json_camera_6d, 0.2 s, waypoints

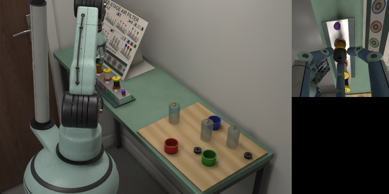R -220 -175 1977, 1 81 58, 100 2 -5, 34, tips 0 -25 147, 22 12 146, -22 13 147. Base. Camera 1991, -1 -81 -59
{"arm": {"position": [-0.220, -0.175, 1.977], "rotation": [0.047, -0.584, 0.811, 0.999, 0.017, -0.045], "gripper": 0.034, "thumb": [0.000, -0.025, 0.147], "index": [0.022, 0.012, 0.146], "middle": [-0.022, 0.013, 0.147]}, "base": [0.000, 0.000, 0.000]}

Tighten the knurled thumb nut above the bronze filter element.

{"arm": {"position": [-0.220, -0.175, 1.977], "rotation": [-0.443, -0.521, 0.730, 0.896, -0.264, 0.356], "gripper": 0.034, "thumb": [0.000, -0.025, 0.147], "index": [0.021, 0.012, 0.146], "middle": [-0.022, 0.014, 0.147]}, "base": [0.000, 0.000, 0.000]}
